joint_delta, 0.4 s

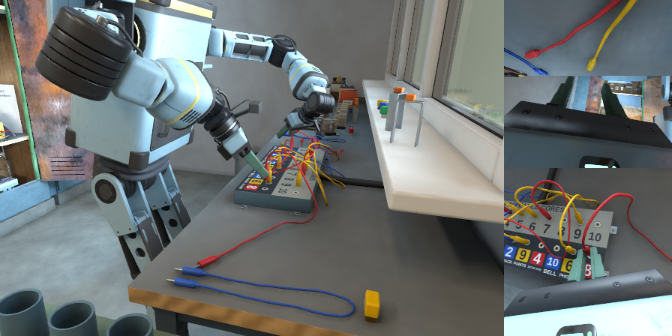R joints 95 60 -115 141 21 -61 80, 381 -189 80, 59 24 -77, 38 -92 0, 11. L joints 100 40 -120 93 100 -106 16, 343 347 51, -62 44 -65, -59 -81 1, 52. Torso joints 495. Base. Camera 558 -946 347, -25 92 -32, 96 26 2

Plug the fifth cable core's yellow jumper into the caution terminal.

R496499500497497501500489 L493495498489499498495500
